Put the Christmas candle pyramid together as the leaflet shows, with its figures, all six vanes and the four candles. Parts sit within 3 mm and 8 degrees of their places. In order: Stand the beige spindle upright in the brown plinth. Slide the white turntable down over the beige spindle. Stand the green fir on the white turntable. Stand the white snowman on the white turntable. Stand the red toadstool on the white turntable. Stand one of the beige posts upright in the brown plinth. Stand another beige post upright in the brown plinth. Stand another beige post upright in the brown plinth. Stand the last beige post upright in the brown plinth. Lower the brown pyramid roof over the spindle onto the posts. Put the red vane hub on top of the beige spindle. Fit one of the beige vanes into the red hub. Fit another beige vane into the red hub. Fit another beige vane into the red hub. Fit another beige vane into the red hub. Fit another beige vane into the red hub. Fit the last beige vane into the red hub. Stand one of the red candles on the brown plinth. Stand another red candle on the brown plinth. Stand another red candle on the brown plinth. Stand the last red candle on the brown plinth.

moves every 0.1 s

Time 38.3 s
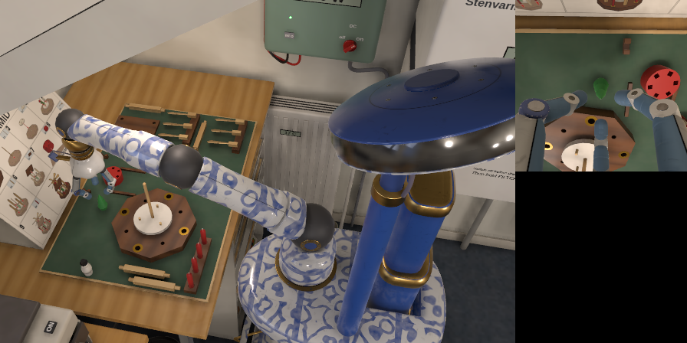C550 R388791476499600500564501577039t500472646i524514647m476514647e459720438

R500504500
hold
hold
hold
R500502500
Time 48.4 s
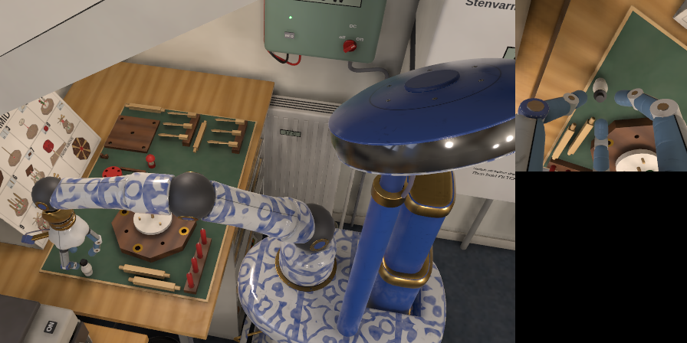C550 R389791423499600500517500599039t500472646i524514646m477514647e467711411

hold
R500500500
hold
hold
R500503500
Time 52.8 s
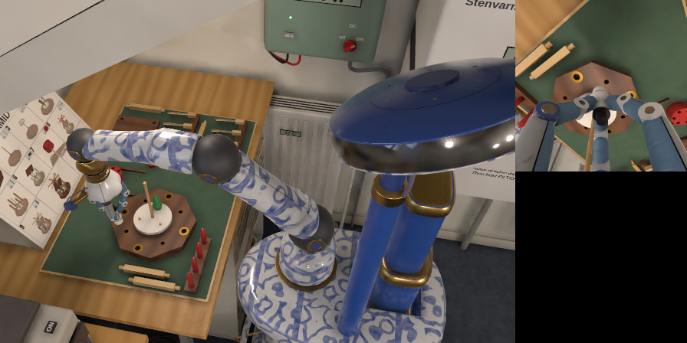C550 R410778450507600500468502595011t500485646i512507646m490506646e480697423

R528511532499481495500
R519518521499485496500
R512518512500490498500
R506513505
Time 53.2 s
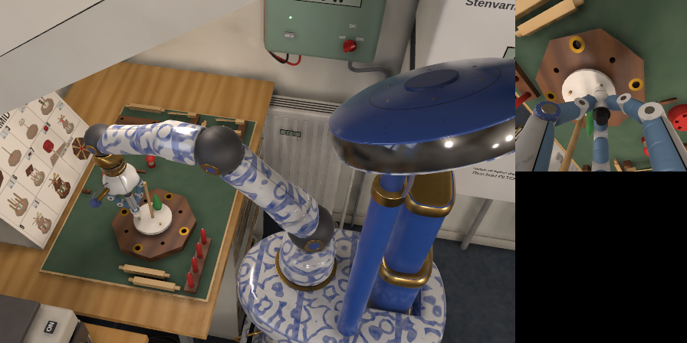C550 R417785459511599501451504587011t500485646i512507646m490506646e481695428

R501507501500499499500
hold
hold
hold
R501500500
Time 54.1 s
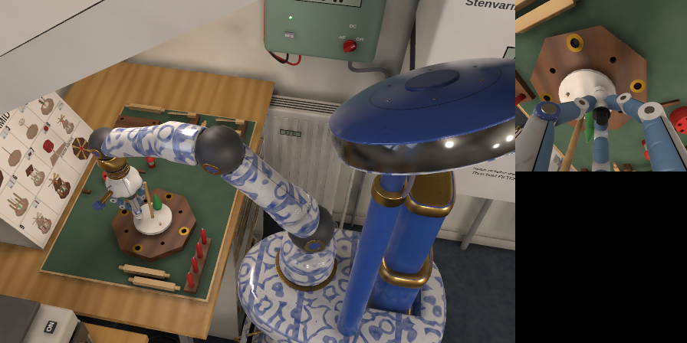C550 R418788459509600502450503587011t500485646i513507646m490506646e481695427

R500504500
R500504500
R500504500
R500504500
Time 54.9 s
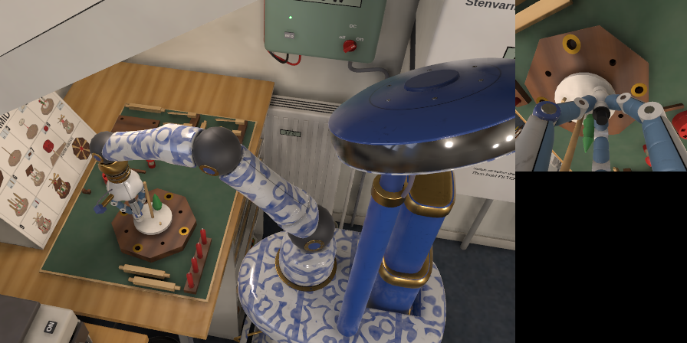C550 R418791459509600502450503587011t500485646i513506646m490506646e480696427

hold
Rt500506497
hold
hold
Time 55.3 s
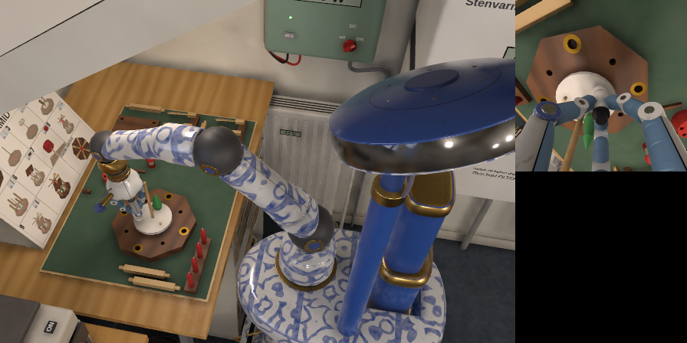C550 R418790459509600502450503587011t500485646i513506646m490506646e481696427

hold
R500501500
R501503500
R500505500
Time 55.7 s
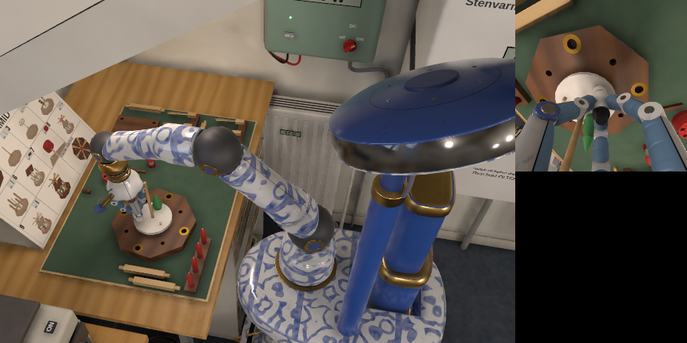C550 R418791459509600502450503587011t500485646i513506646m490505646e480696427

R500505500
hold
hold
Ri492495495m505497497
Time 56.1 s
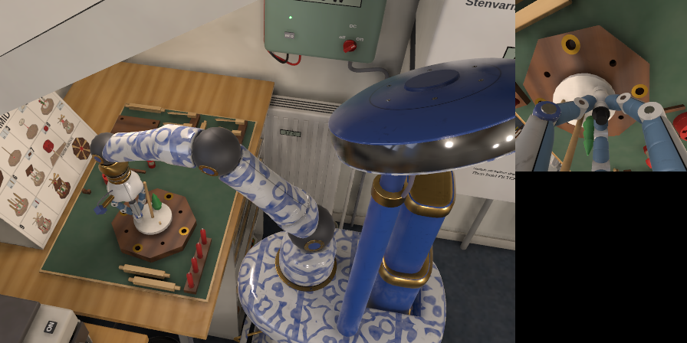C550 R418792459509600502450503587011t500485646i513506646m490505646e480696427

Rt500503499i496498498m502499499
Rt500499500i501500500m499500500
Ri501500500m499500500
Rt500498500i502501500m499501500
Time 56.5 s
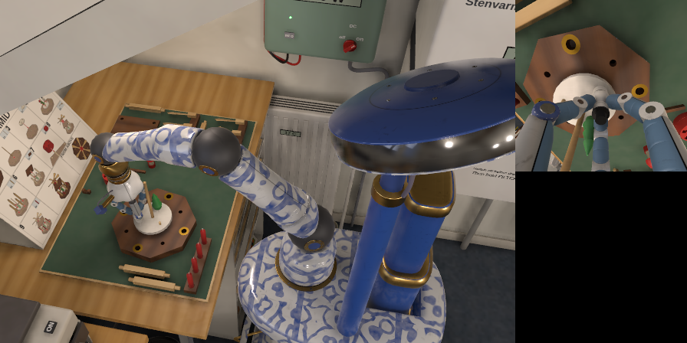C550 R418792459509600502450503587014t500483646i514507646m489506647e480696427

Rt500498500i502501500m498501500
Rt500496500i503502500m497502500
Rt500491500i508505500m489506500
Rt500493500m490506500
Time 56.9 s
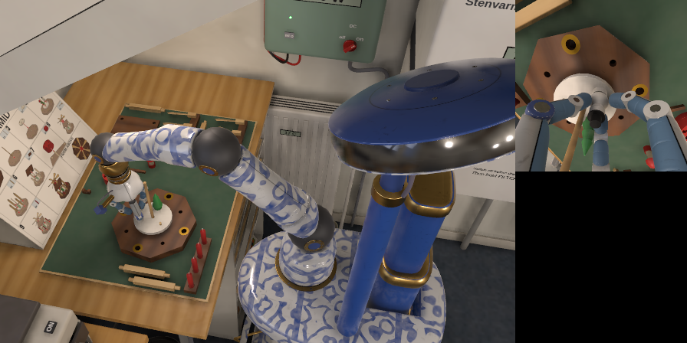C550 R418792459509600502450503587027t500476646i519510646m483510646e480696427

hold
hold
R500498500
R500495500
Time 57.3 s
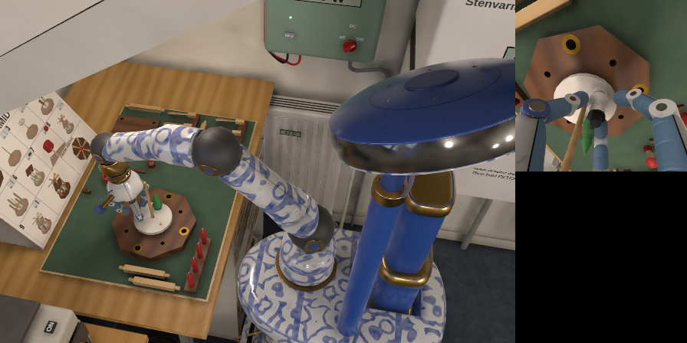C550 R418791459509600502450503587035t500474646i523513646m478513647e480696427

R500488500
R500482500t500498500i501501500m499501500
R500473501
R500463503m499501500
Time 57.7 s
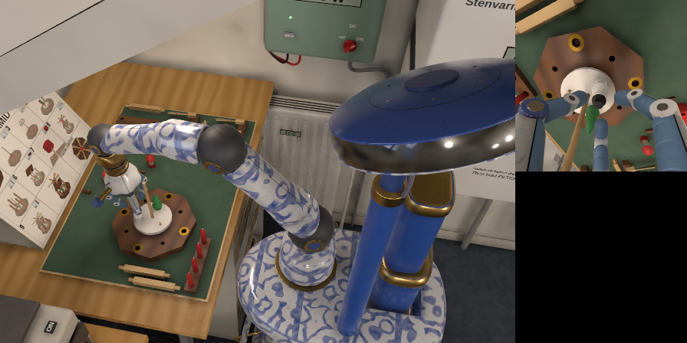C550 R418784459509600502450502587038t500473646i523513646m477513647e483694428

R501455511500502501500
R501452521499503502500
R501458536499504502500
R501471549500504502500
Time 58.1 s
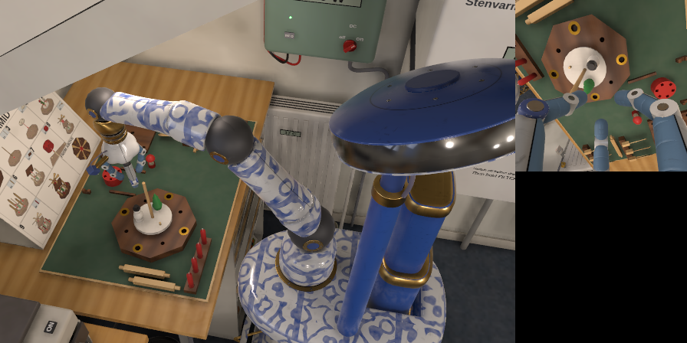C550 R418764470506600501454502589039t500472646i524513646m476514647e486692431

R501492558500504502500
R502509563500504502500
R502524562500504502500
R502534560500503502500
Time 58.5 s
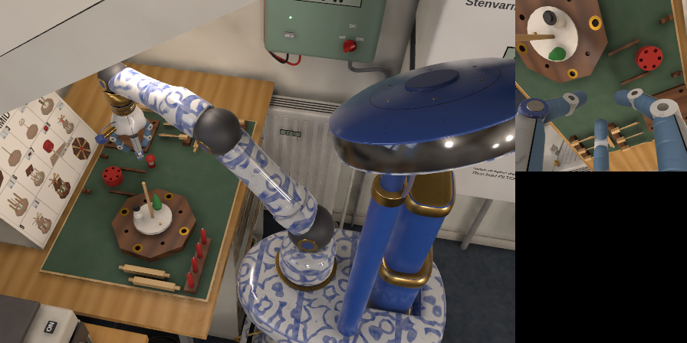C550 R417769495503600500459501591039t500472646i524513646m476514647e479698443

R502543554500503502500
R501548548501504503500
R501547537501504503500
R501543526501503502500
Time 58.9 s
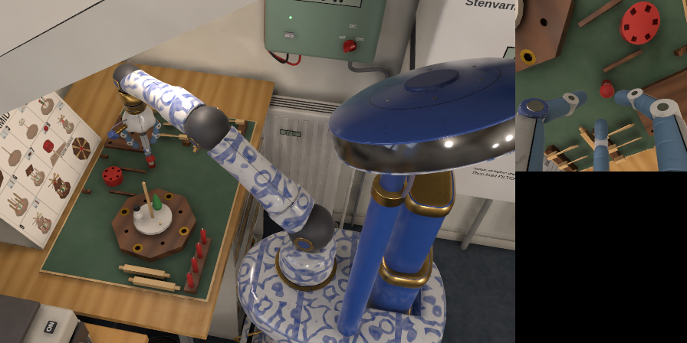C550 R417785512501600500463501593039t500472646i524514646m476514647e473709456

R501533515500502502500
R500520506
R500509501
R500503500
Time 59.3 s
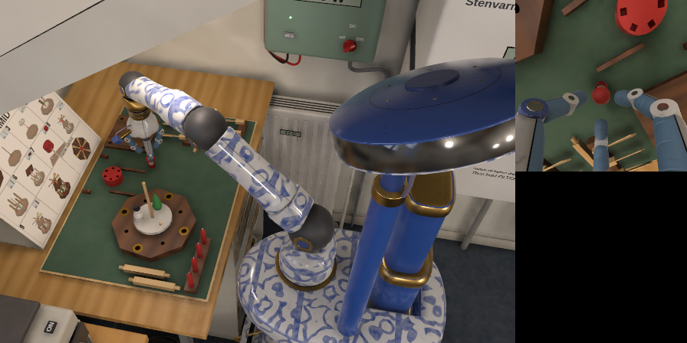C550 R417795516500600499465501594039t500472646i524514646m476514647e471713459

hold
hold
R500503500501501500500
R500507500
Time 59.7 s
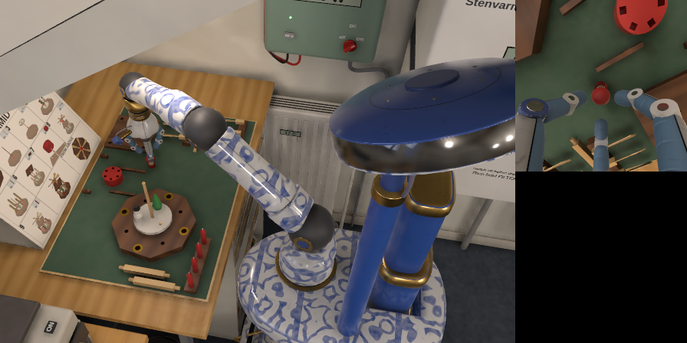C550 R417796516499600500465500594039t500472646i524514646m476514647e471712459

R500513500
R500519500
R500521500
R500519500
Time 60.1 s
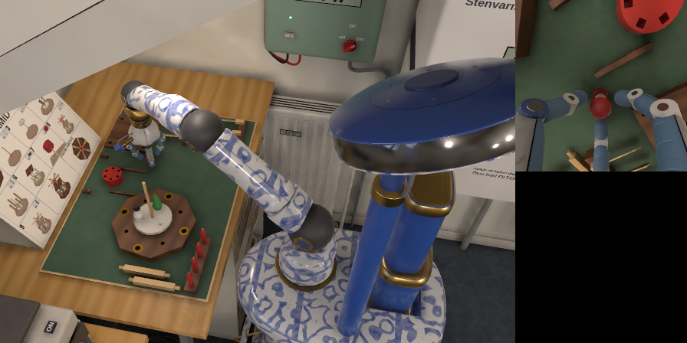C550 R416804516499600500466500594039t500472646i524514646m476514647e469715459

R500513500
R500507500
R500502500
hold
Rt500502500i498499500m502498500
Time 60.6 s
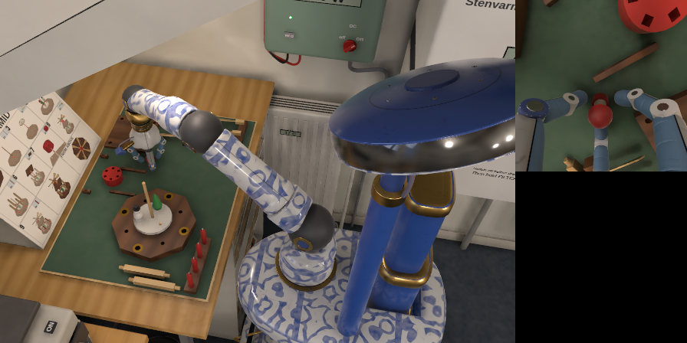C550 R416807516499600500466500594039t500472646i524513646m476514647e468716460

Rt500504500i496498500m504497500
hold
Rt500504500i496498500m504498500
Rt500504500i496498500m504498500
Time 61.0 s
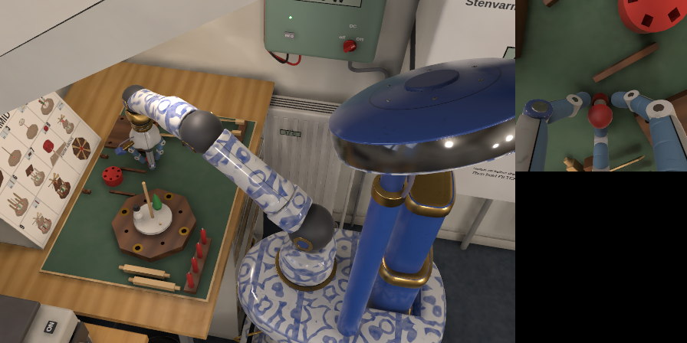C550 R416806516499600500466500594029t500477646i519511646m481511647e468716460

Rt500504500i496498500m504498500
Rt500504500i496498500m504498500
Rt500504500i496498500m505497500
Rt500504500i496498500
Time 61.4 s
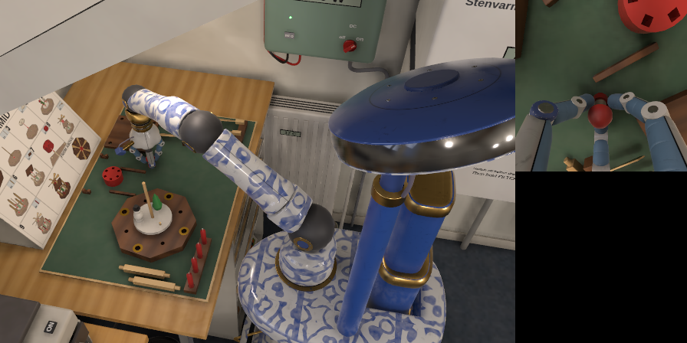C550 R416806516499600500466500594019t500482646i515509646m485509647e468716460

Rt500504501i496497500m505497500
Rt500504501i496497500m505497500
Rt500505500i496497500m505497500
Rt500502498i497499498m503498498
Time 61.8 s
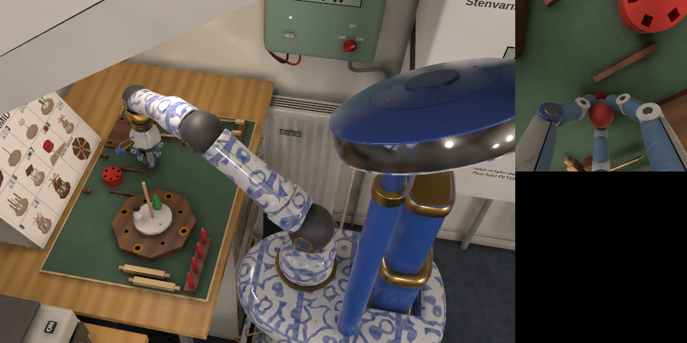C550 R416806516499600500466499594012t500486648i512507647m489507648e468716460

Rt500505497i493496496m507496495
Rt500508495i490494493m511494492
Rt500509496i489494494m511494493
hold
hold
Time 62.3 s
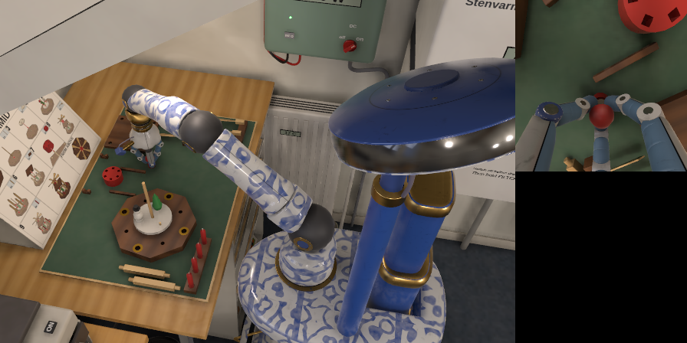C550 R416806516499600500466500594010t500486646i511507646m490506646e468716460

R501497500
R503493500m510493494
R509486499501499501500e505489493
R518479498501497501500
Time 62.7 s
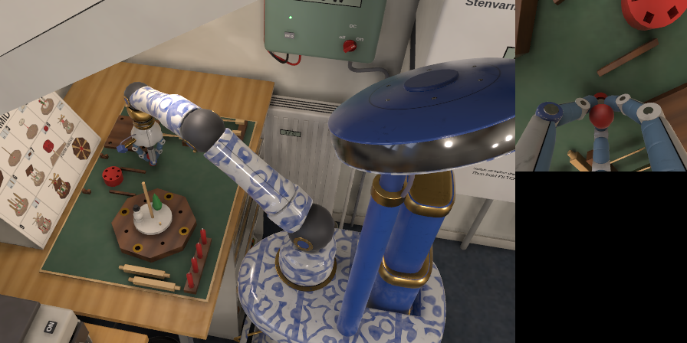C550 R418804516499600501465499594010t500486646i511507646m490506646e470714458

R532473493501495501500
R544470487501493501500
R548470475502492501500
R545472463502492501500
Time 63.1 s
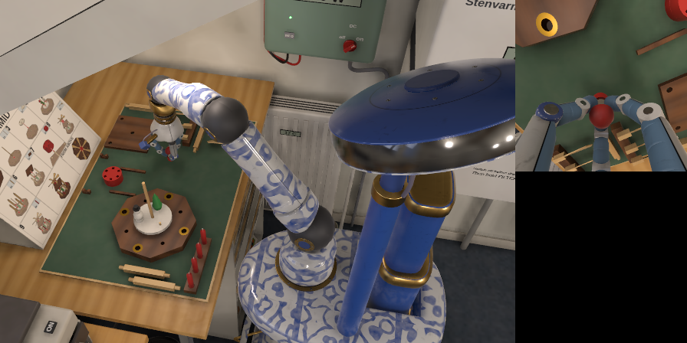C550 R434792511496600503457495590010t500486646i511507646m490506646e483698451

R539475452502491501500
R531477445501491501500
R521482438501491500500
R512486435501491500500
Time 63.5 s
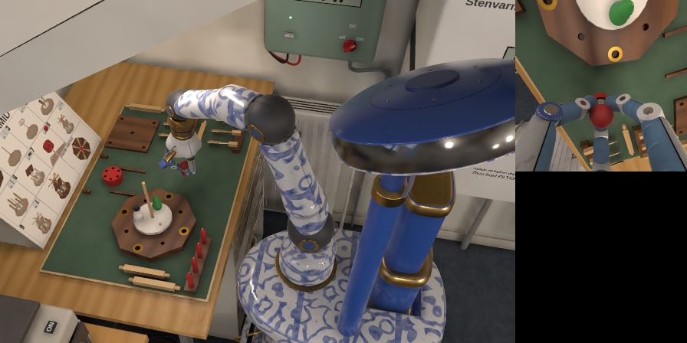C550 R449782486492600506444491583010t500486646i511507646m490506646e506683437

R499492435502491500500
R487498437502491500500
R475506444502491501500
R467513454501492501500
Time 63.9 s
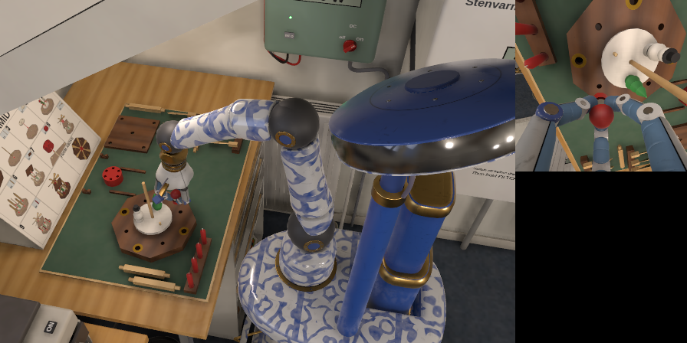C550 R445782464490599508436487575010t500486646i511507646m490506646e517680432

R467517468501493501500
R472519479501495501500
R483515491
R492510497
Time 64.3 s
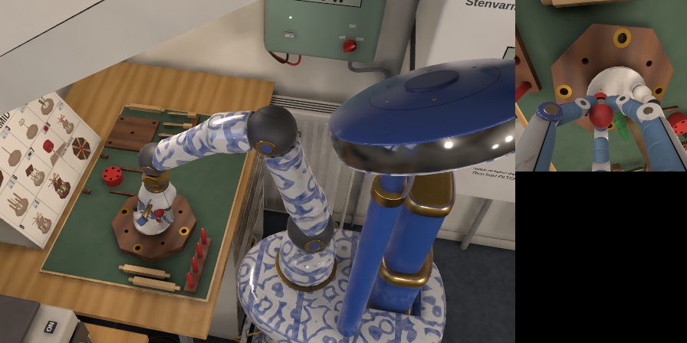C550 R434789454488599509431485571010t500486646i511507646m490506646e507683429

hold
R500502500500499500500
R500500500
hold
hold
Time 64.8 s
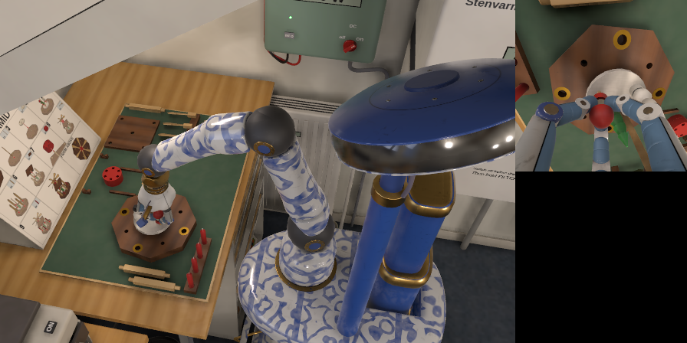C550 R434790454488599509430485570010t500486646i511507646m490506646e506683429

R500502501
R499504501
R499505501
R499505500
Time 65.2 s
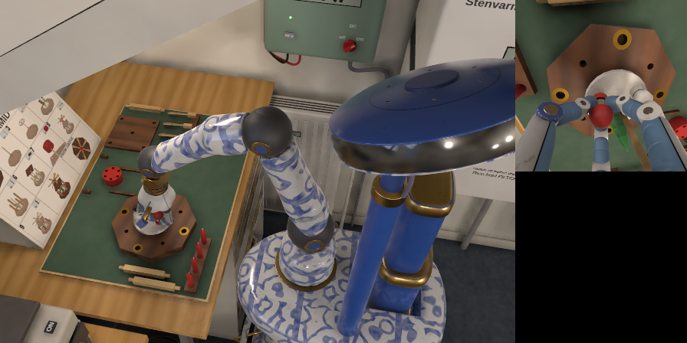C550 R434792454488599509430485570010t500486646i511507646m490506646e505683429

R500505500
R500504500
R500504500
R500505500
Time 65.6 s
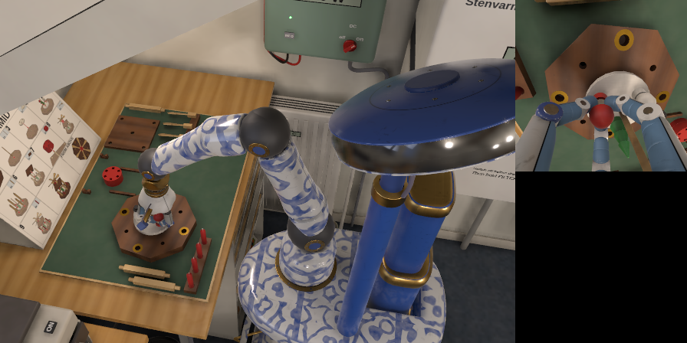C550 R434794454488599509430485570010t500486646i511507646m490506646e504684429

R500506500
R500500500
hold
hold
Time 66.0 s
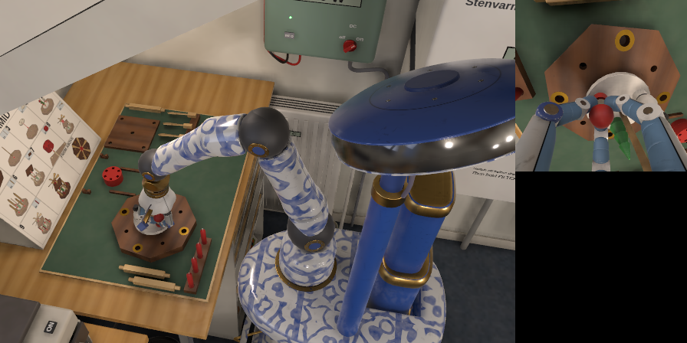C550 R434794454488599509430485570010t500486646i511507646m490506646e503684429

hold
hold
hold
Ri490493494m509493495
R500501501
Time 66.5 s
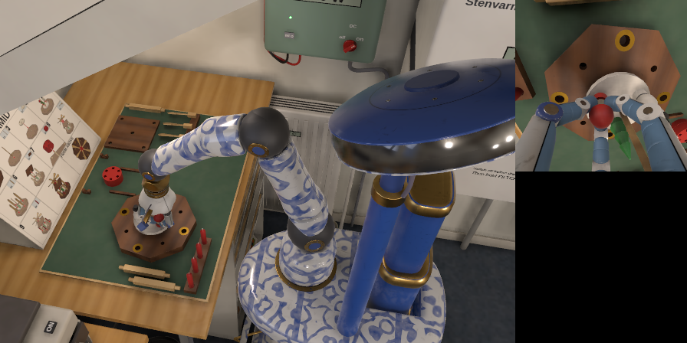C550 R434794454488599509430485570010t500486646i511507646m490506646e503684429

R500502501
R500504500
R500504500
R500503500
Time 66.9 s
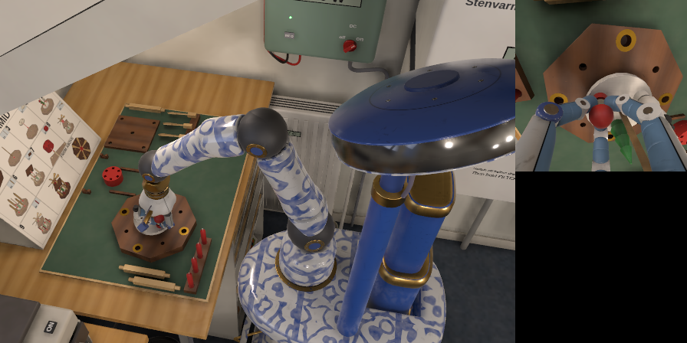C550 R434796454488599509430485570010t500486646i511506646m489506646e502684429

hold
hold
Rt500507496i491494494m509494495
Rt500503499i496497498m504497498
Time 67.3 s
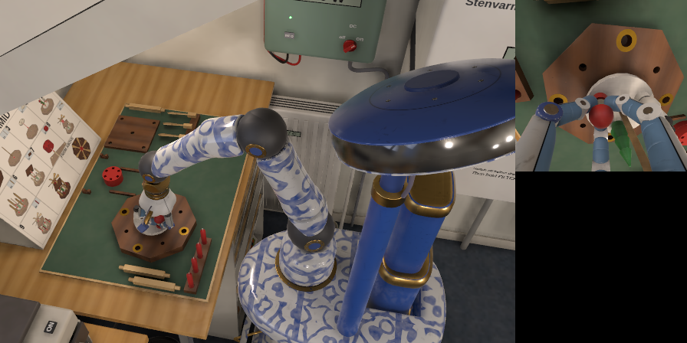C550 R434796454488599509430485570010t500486646i511506646m489506646e502684429

Rt500499500i501500500m499500500
Ri501501500m499501500
Rt500499500i501501500m499501500
Rt500498500i502501500m498501500
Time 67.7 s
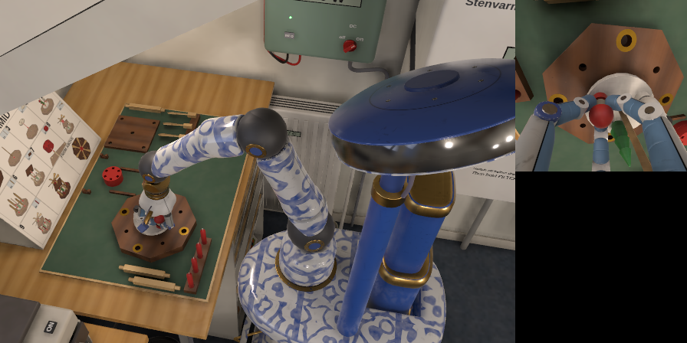C550 R434796454488599509430485570013t500485646i513507646m488507647e502684429

Rt500496500i503502500m497502500
Rt500490500i508505500m491505500
Ri508505500m491505500
hold
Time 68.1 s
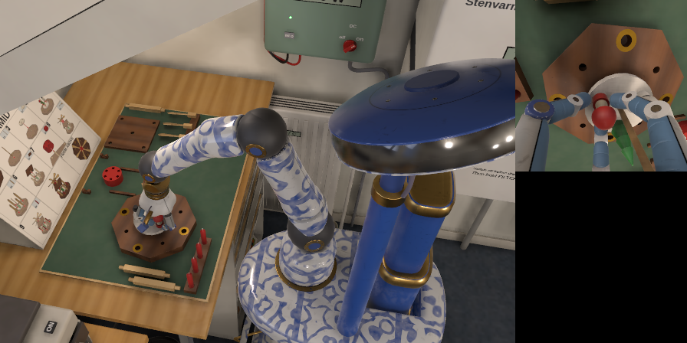C550 R434796454488599509430485570029t500476647i519511646m481511647e502684429

hold
hold
Ri501500500
R500497500
R500494500
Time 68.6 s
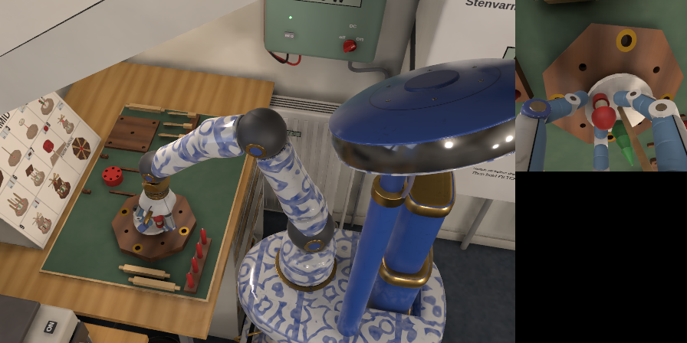C550 R433796454488599509430485570035t500474647i522513646m478513647e502684429

R500489500
R501483500t500501500i499500500m501499500
R504474502500501501500m502499500
R508467505500501502500t500504499i495497498m506497498
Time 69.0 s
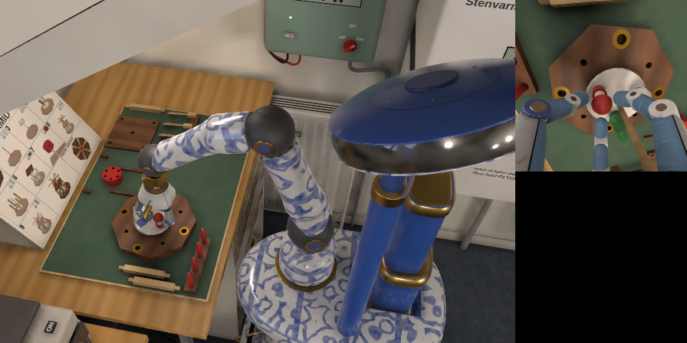C550 R434790454488599509430485570035t500475647i522513646m478512647e508682429

R514459510500502504500t500503500i498498500m503499500
R520453516500503506500t500502499i498498499m503498499
R524452527500504507500t500499501i502501501m499500501
R523455538500505508500t500501500i499500500m501499500
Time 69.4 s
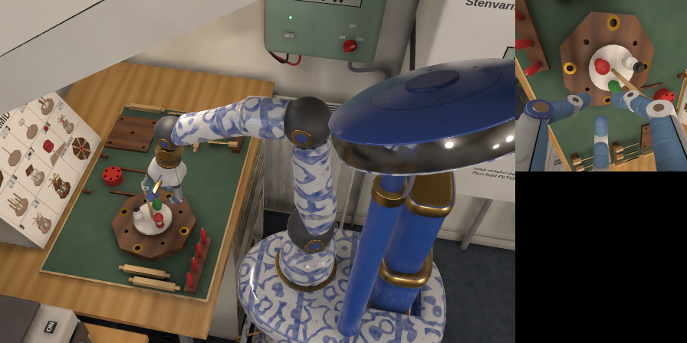C550 R441770461480597509435479573028t500477646i520511646m482510646e526679432

R519463548500505509500t500504499i495498499m505497498
R516472556500505509500t500501500i499500500m499501500
R510483562500505509500
R505491565500504509500i502501501
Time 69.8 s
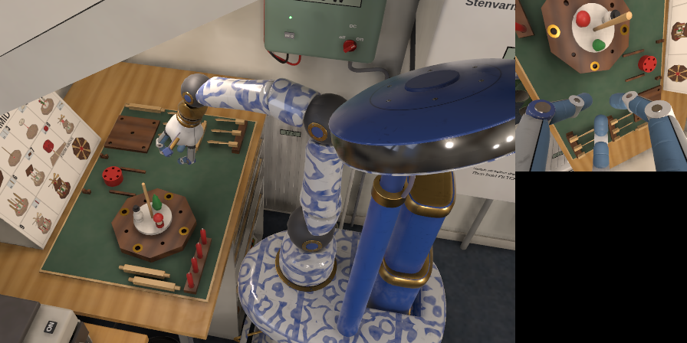C550 R446757484467594510443472578026t500479646i518511646m482510646e533679434

R500500567500504508500
R497506568500504508500
R493511569500505508500
R491515566500504509500
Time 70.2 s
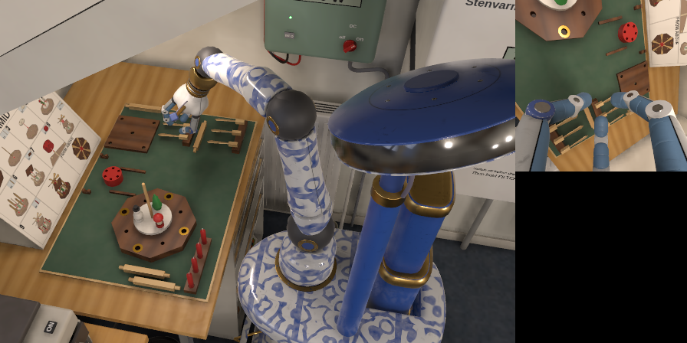C550 R445758508459591510450468581028t500478646i519511646m481511646e513682439

R489519565500504509500
R486523565500504509500
R483525562500504509500
R481527560500504509500
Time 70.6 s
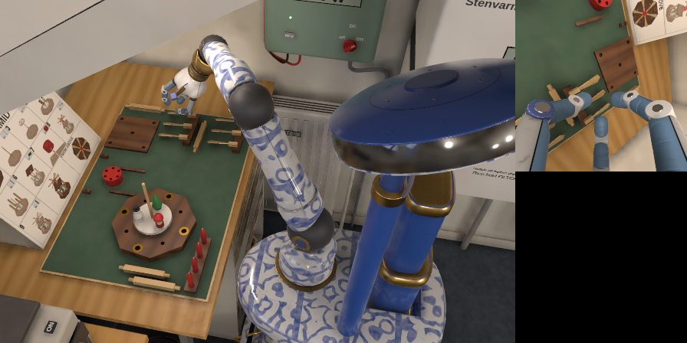C550 R437767538449585511459464584028t500478646i519511646m481511646e495693457

R479529558500504509500
R476532557499504509500
R472533552499504510500
R468534549499504511500
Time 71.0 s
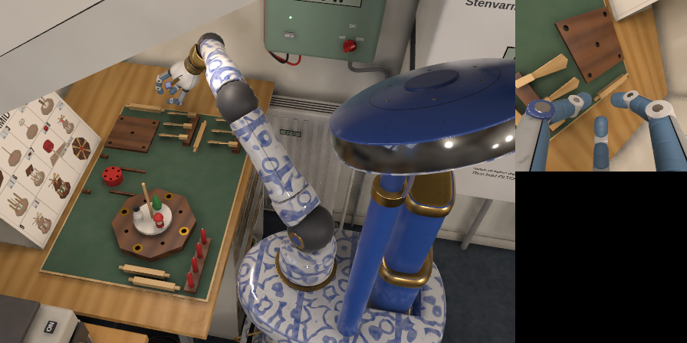C550 R428778559441580511466463587028t500478646i519511646m481511646e487711478

R464536542498504512500
R460537535498504513500
R461534525498504512500
R466530515498504510500
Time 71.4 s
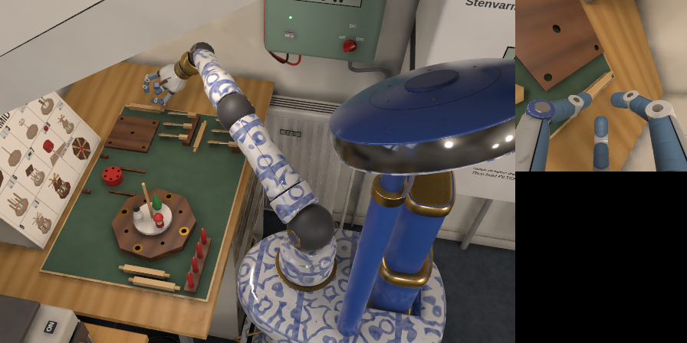C550 R410793576430570511477462590028t500478646i519511646m481511646e485736494

R477521507499503507500
R487514503500502505500
R495507500
R498503499
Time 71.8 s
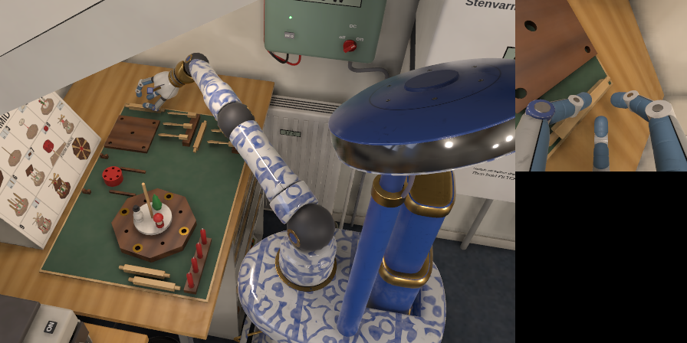C550 R404800578425565512482462591028t500478646i519511646m481511646e485745497

hold
hold
R500504500
R500508499500500499500
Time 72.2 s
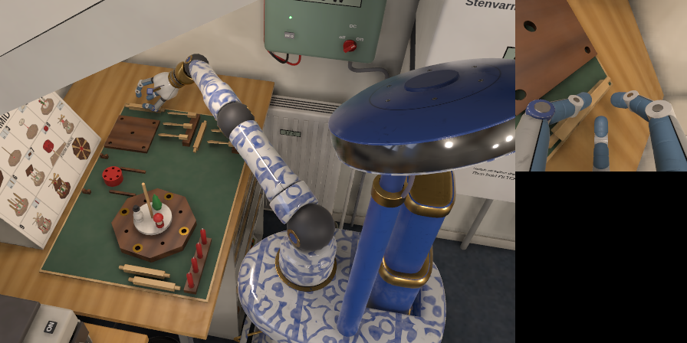C550 R404800577425565513482462591028t500478646i519511646m481511646e485745497

R500514499
R500517499
R500514500
R500508500
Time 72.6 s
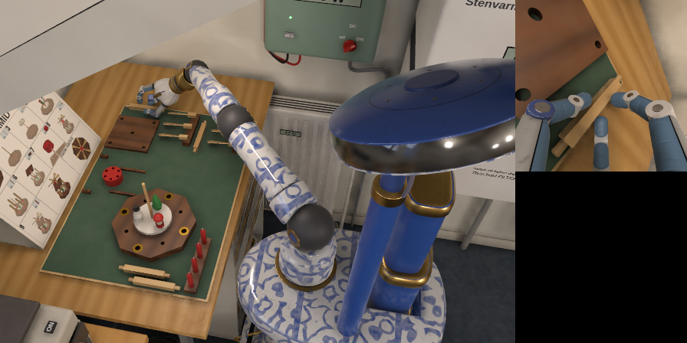C550 R404806577426566513482462591028t500478646i519511646m481511646e484747497

hold
R500501500
hold
Rt500504500i496498500m504498500
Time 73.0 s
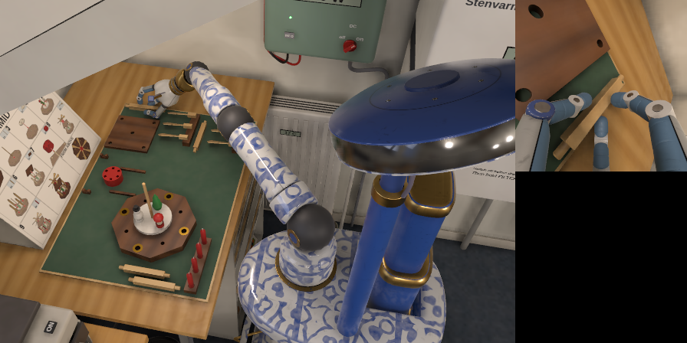C550 R404807577426566513482462591028t500479646i519511646m481511646e484748498

hold
Rt500504500i496498500m504498500
Rt500504500i496497500m504498500
Rt500501499i498498499m502499499
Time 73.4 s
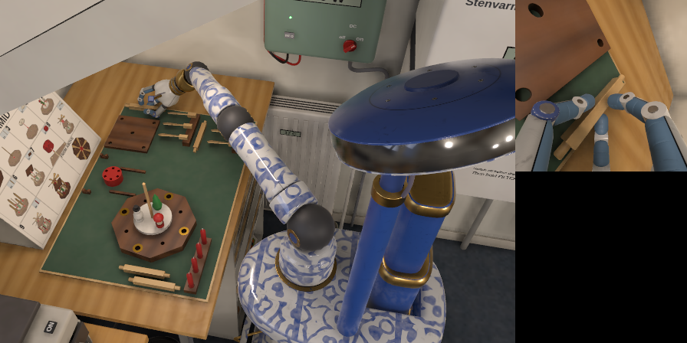C550 R404807577426566513482462591019t500483646i515509647m485509647e484748498

Rt500506497i492495496m508495496
Rt500510495i487493492m513491492
Rt500512494i487493492m514490491
Ri492495495
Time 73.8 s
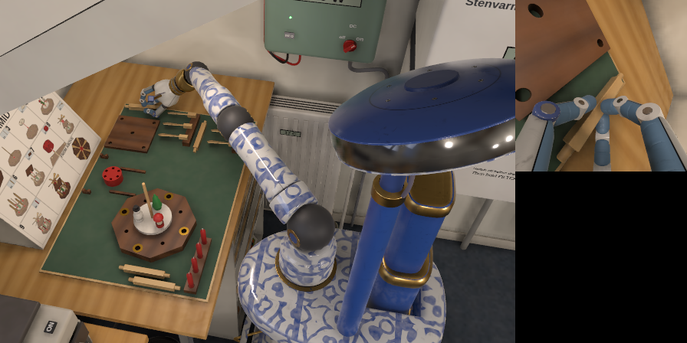C550 R404807577426566513482462591009t500485645i507504642m488509645e484748498

Rt500509496i496498499m510490494
Rt500507497i499499500m507491495
hold
hold
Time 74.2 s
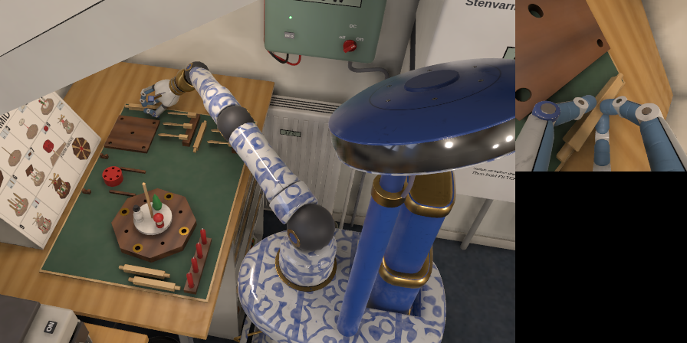C550 R404807577426566513482462591009t500485646i506504642m488509645e484748498

hold
hold
R500498499
R500495499m507490495
R501488499e497493496
